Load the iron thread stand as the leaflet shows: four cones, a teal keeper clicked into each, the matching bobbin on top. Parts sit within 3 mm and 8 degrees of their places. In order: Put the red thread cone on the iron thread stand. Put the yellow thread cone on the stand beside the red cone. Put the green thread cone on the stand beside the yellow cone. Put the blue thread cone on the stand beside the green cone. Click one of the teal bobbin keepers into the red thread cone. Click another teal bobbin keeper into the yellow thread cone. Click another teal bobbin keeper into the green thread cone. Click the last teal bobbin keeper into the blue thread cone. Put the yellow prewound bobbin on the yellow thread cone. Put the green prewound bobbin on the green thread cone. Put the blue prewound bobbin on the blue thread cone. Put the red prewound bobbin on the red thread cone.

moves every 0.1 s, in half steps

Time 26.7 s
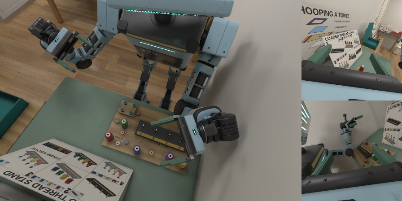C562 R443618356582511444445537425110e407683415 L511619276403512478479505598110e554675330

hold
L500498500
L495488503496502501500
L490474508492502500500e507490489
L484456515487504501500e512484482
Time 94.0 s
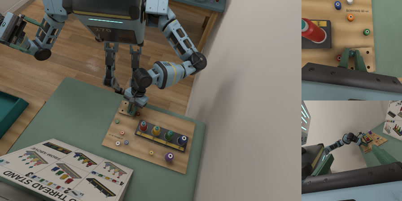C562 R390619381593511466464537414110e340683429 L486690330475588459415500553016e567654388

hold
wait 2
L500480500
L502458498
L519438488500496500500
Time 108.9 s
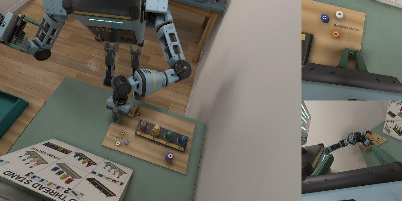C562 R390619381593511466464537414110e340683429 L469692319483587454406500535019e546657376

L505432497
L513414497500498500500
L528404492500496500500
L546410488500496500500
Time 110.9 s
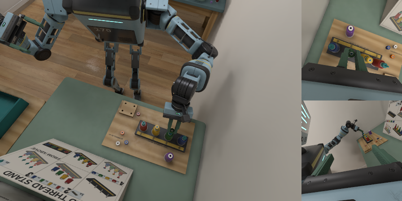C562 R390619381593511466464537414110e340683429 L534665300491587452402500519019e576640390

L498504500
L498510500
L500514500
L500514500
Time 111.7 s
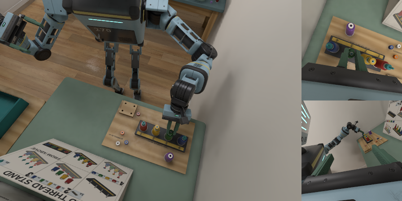C562 R390619381593511466464537414110e340683429 L534671300491587452402500519019e576642391

L500506500
hold
hold
L500500500500500500515
hold
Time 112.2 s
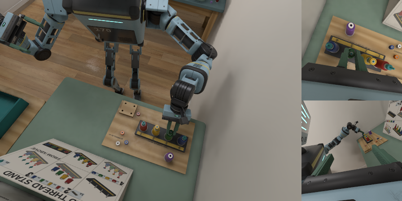C562 R390619381593511466464537414110e340683429 L534671300491587451402500519025e576642391

hold
hold
L500490500
L498472500
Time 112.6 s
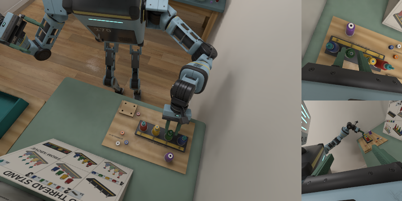C562 R390619381593511466464537414110e340683429 L534669300491587451402500519034e576642391

L481462496500498500500
L451466491500492500500
L423484488498486500500
L407510487498484500500
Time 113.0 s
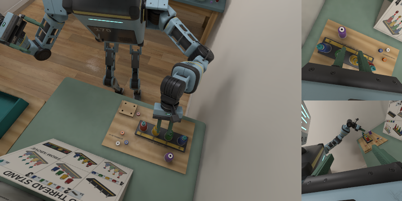C562 R390619381593511466464537414110e340683429 L522664298494586450401500512034e570641385

L403530484498484500500
L403538484498484500500e436514459
L403540486498484500500
L403538486498486502500
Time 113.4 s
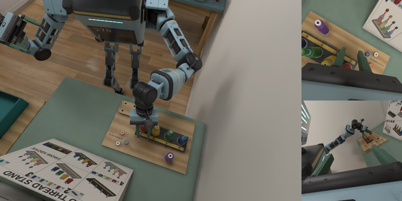C562 R390619381593511466464537414110e340683429 L503671295500586449400501501034e555644376

L409540487498486502500
L417546487498486500500
L434544491498488500500
L460538495
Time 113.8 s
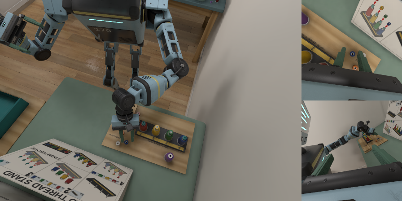C562 R390619381593511466464537414110e340683429 L485682293505585448400500490034e540648370

L482524498500498500500
L494510499
hold
hold
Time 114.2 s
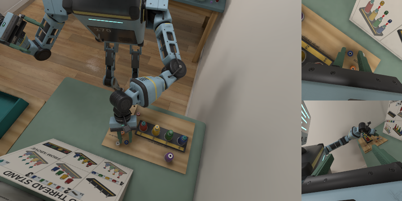C562 R390619381593511466464537414110e340683429 L483684292506585448401500490034e537649370

L500516500500500500493
L500530500
L500538500
L500536500
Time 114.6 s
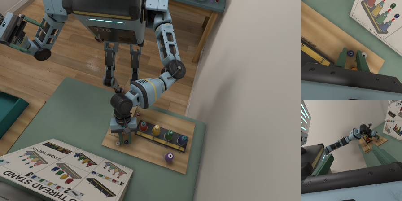C562 R390619381593511466464537414110e340683429 L483690292506585448401501490027e537652371

L500524500
L500514500
hold
L500502500
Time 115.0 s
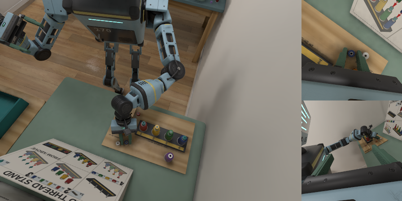C562 R390619381593511466464537414110e340683429 L483693292506585448401501490027e537653372

L500500500498500500473
hold
hold
hold
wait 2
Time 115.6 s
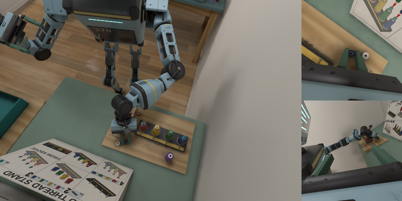C562 R390619381593511466464537414110e340683429 L483693292506585448401501490019e537654372

L500482500
L502462500
L512440501
L528428502
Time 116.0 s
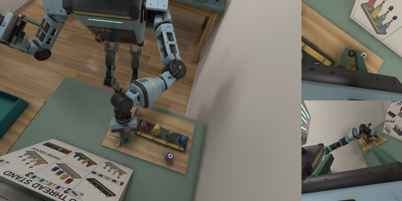C562 R390619381593511466464537414110e340683429 L484686292506585448401501490019e538650371

L551428501502502500500
L571440502502504500500
L590454502500504500500
L596470504500504500500
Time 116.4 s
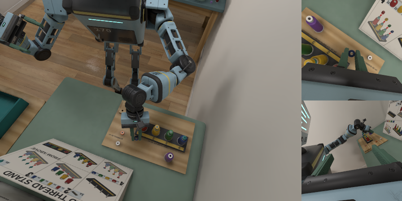C562 R390619381593511466464537414110e340683429 L499672293505585448400500492019e549645373

L598478504500504500500
L598478504500504500500
L600478504
L598480504500502500500
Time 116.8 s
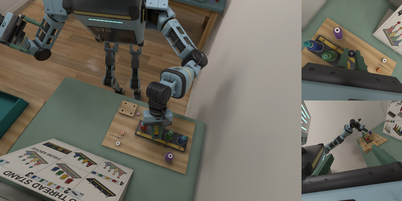C562 R390619381593511466464537414110e340683429 L520667293503585448400500495019e563642380

L598480504500504500500
L598482504500504500500
L594488503500504500500
L585494503
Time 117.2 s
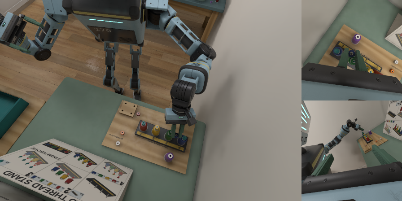C562 R390619381593511466464537414110e340683429 L541663294501585448400500498019e574640388

L559506503500502500500
L533514501
L515512499
hold
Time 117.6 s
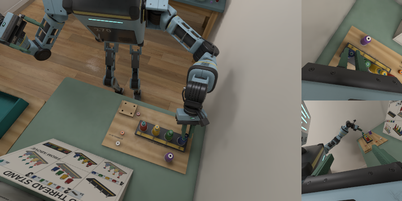C562 R390619381593511466464537414110e340683429 L550665294501585448400500499019e577640391

hold
hold
L498506500
L498510500
L500514500
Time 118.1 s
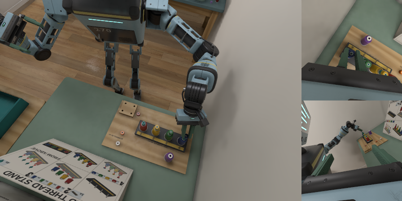C562 R390619381593511466464537414110e340683429 L550666294501585448400500499019e577640391

L500514500
L500516500
L500516500
L500514502
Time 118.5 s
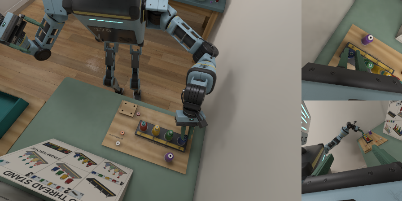C562 R390619381593511466464537414110e340683429 L550670294501585448400500499019e577641392

L500510500
L500506500
hold
hold
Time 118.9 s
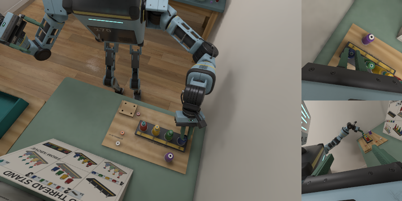C562 R390619381593511466464537414110e340683429 L550671294501585447400500499019e577642392

L500502500500500500515
hold
hold
hold
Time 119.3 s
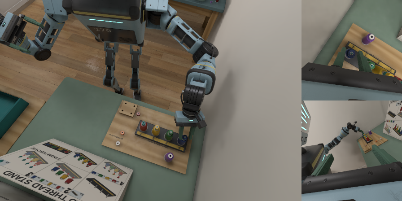C562 R390619381593511466464537414110e340683429 L550671294501585447400500499034e578642392

L500496500
L498482500e502484498
L495468503502498500500e499482494
L478464514502486502500
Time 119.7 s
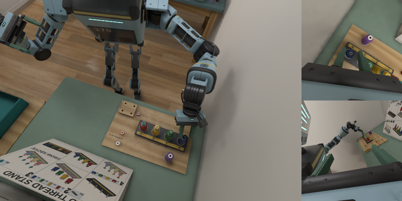C562 R390619381593511466464537414110e340683429 L550668295501585448400500498034e578640392

L459470526503474503500
L449482533503468503500
L444494536503466503500
L442502538505466503500
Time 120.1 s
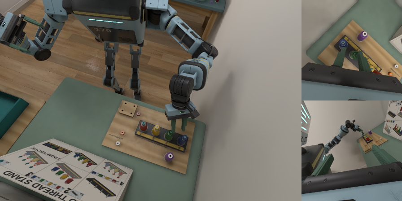C562 R390619381593511466464537414110e340683429 L539663301511586451403498476034e575639389

L442504538506464501500
L442506538506464501500
L442506538503466503500
L442508538503466503500e467492472
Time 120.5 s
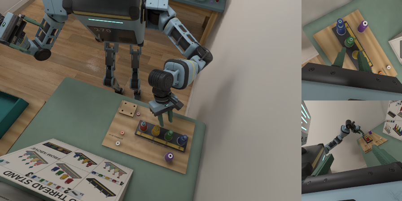C562 R390619381593511466464537414110e340683429 L527664310521588458413498451034e567641383

L442508540505464503500e471476473
L442506540505464503500e466470470
L442508540505466503500e466472472
L442508540505466503500e460472470
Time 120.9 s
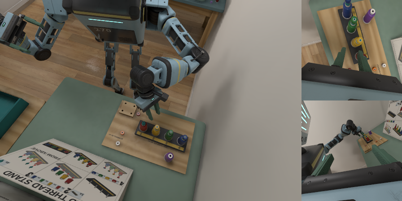C562 R390619381593511466464537414110e340683429 L514666319530590467428498430034e560636377

L442512540505464503500e459474472
L442522540505464503500e457478474
L442536536503466503500e460486478
L452556530503470503500e469486485
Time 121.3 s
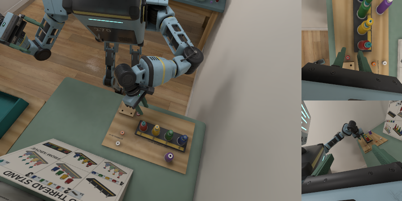C562 R390618381593511466464537414110e340683429 L502671327535591478449499414034e551631371

L466570523503474503500e476488488
L482560514502484502500e485486493
L492544506502492502500e495488497
L498522502e500494500
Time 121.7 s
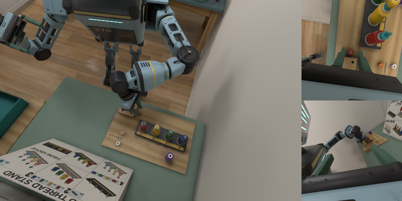C562 R390619381593511466464537414110e340683429 L497682331537592484460500408034e547628370

hold
hold
hold
L500514500
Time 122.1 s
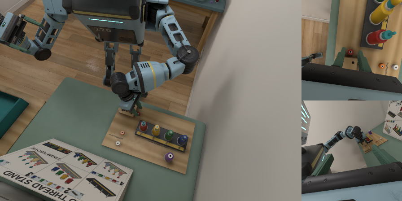C562 R390619381593511466464537414110e340683429 L497684331536592484461500408034e547628370

L500530498
L500538498
L500534500
L500526502
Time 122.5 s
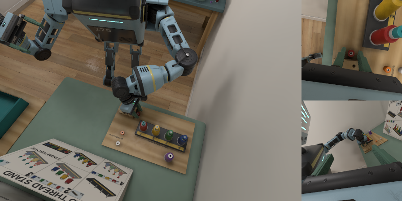C562 R390619381593511466464537414110e340683429 L497692331536592485461500408034e547632370

L500514500
L500506500
hold
L500500500500500500466
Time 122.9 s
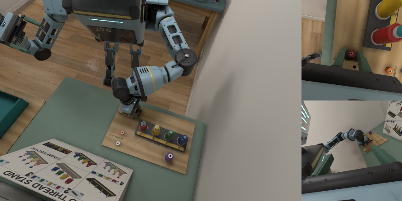C562 R390619381593511466464537414110e340683429 L497693331536592485461500408034e547633370

hold
hold
hold
hold
hold
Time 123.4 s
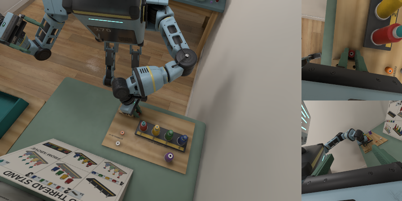C562 R390619381593511466464537414110e340683429 L497693331536592485461500408019e547633370

L500482500500502500500
L500462498500506500500
L502438492500516500500
L504426484500526500500
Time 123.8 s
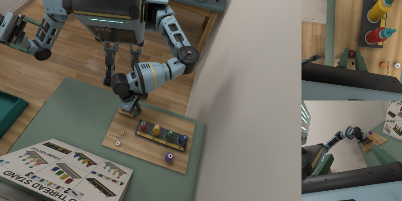C562 R390619381593511466464537414110e340683429 L497686330535592482456500410019e548629370

L507428477500532500500
L510442474502534498500
L511454470500536498500e517466508
L512462468500536500500
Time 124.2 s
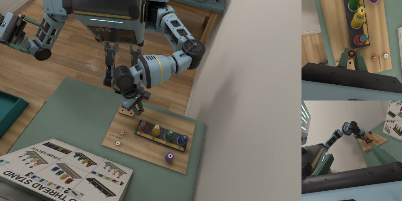C562 R390619381593511466464537414110e340683429 L499672324530592475435501424019e551622371

L512468468500538500500
L512474468498538500500
L512478468498536500500
L512480468500536500500
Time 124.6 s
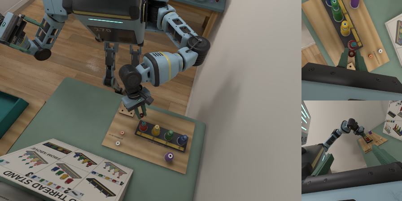C562 R390619381593511466464537414110e340683429 L502666316521592467414501448019e556619373

L512484468500534500500
L511492472500530500500
L509502479500524500500
L505510487500516500500
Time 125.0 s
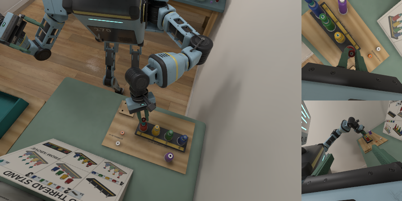C562 R390619381593511466464537414110e340683429 L504665311514592463406501467019e558619375

L501508494
L500504498500502502500
hold
L500500502500500500500
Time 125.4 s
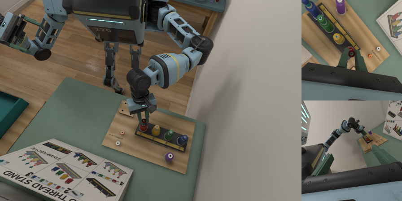C562 R390619381593511466464537414110e340683429 L504666311512592463405500469019e559619375

hold
L500504500
L500510500
L500514500
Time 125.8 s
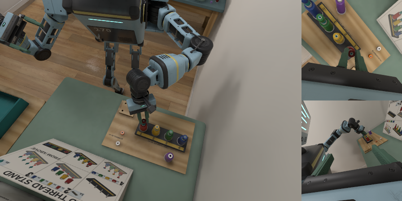C562 R390619381593511466464537414110e340683429 L504667311512592463405500469019e559620375

L500514500
L500514500
L500516500
L500514500
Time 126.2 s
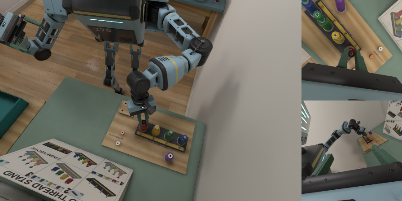C562 R390619381593511466464537414110e340683429 L503670311512592463405500469019e559621375

L500512500
hold
hold
hold
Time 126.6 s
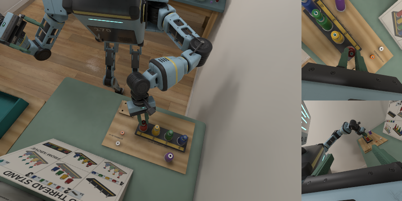C562 R390619381593511466464537414110e340683429 L503671311512592463405500469019e559622375

L500500500500500500515
hold
hold
hold
L500492500
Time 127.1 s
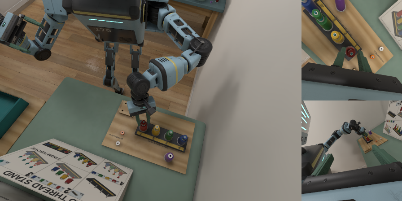C562 R390619381593511466464537414110e340683429 L503671311512592463405500469034e559622375

L500478500
L501458504
L501438513e505468505
L502430529e512460511
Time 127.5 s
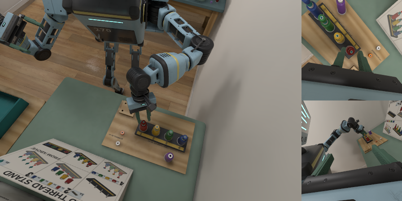C562 R390619381593511466464537414110e340683429 L504665311512592463405500469034e560618376

L505434550
L506444565
L507454567
L505464559
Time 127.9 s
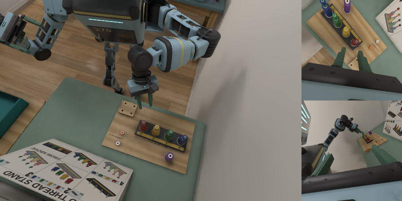C562 R390618381593511466464537414110e340683429 L505650324512592462405500469034e565612380

L505474542
L502486525
L500494508
hold
